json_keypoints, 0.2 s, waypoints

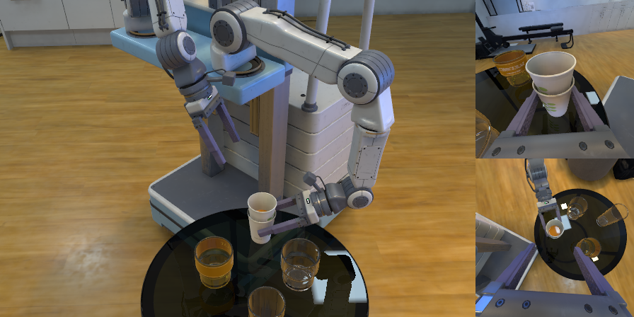R 445 305 743, -17 40 -90, 92 39 0, 80. L 411 383 534, 66 -65 -37, -70 -71 0, 61. Camera 1001 881 1318, -57 -56 -60, -69 72 -2
{"right": {"points": [465.4, 256.7, 851.4, 399.0, 285.2, 743.4, 491.0, 323.9, 743.2]}, "left": {"points": [332.0, 461.3, 578.7, 383.1, 354.6, 533.7, 439.7, 412.1, 534.0]}}

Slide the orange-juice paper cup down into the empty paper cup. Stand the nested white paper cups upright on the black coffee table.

{"right": {"points": [464.4, 256.6, 851.2, 398.9, 286.0, 742.9, 491.2, 323.9, 743.3]}, "left": {"points": [331.7, 460.7, 579.0, 383.8, 354.9, 533.6, 438.8, 411.7, 533.2]}}
